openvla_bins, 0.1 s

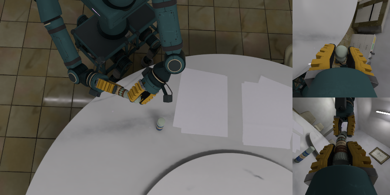R -112 -30 1090, 82 35 -45, -45 -8 -89, 25. L -32 2 1034, -64 62 46, -69 -19 -70, 28. Camera 1277, 3 -33 -95

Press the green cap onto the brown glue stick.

128 128 128 128 128 128 17 127 128 129 128 128 128 19
